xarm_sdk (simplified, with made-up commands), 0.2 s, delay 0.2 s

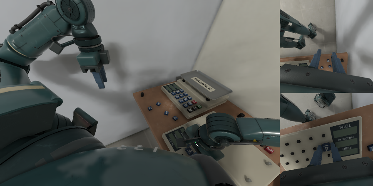R 303 -69 59, 0 1 -100, 58 82 0, 26. L 259 320 280, -1 -1 -100, 80 60 -2, 32. Base. Camera 98 45 498, 60 39 -70, 55 -84 0
right.set_servo_cartesian([303.0, -69.1, 59.2, 179.8, -0.2, 144.8])
right.set_gripper_position(199)
left.set_servo_cartesian([259.3, 320.0, 279.7, -179.1, 0.1, 127.0])
left.set_gripper_position(245)
base.move(0.0, 0.0, 0.0)

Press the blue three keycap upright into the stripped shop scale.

right.set_servo_cartesian([314.1, -79.2, 79.1, 179.1, 0.8, 140.1])
right.set_gripper_position(238)
left.set_servo_cartesian([259.3, 320.1, 279.4, -179.1, 0.1, 127.0])
base.move(-0.2, 0.0, 0.0)
